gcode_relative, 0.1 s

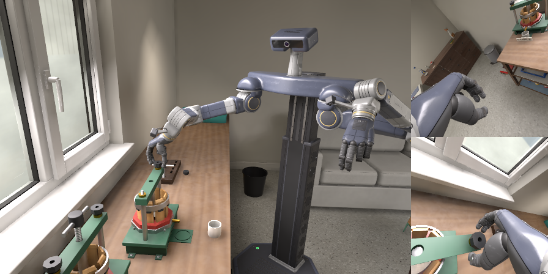R 608 -274 270, 0 0 -100, 10 -100 0, 52, tips 15 13 124, 24 80 125, 6 81 125, -10 40 66, -21 39 59. L 397 381 404, 0 0 -100, -98 -17 0, 16, tips 15 -31 125, 24 -63 125, 6 -63 125, -10 -41 66, -21 -39 60. Base. Camera 1238 610 735, -68 -66 -31, -70 72 1

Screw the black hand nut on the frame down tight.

T1 G91 G1 X-1.0 Y-1.1 Z-0.3 A0.0 B0.0 C0.7 S52.8
T2 G91 G1 X0.0 Y0.0 Z0.0 A0.0 B0.0 C0.0 S16.6
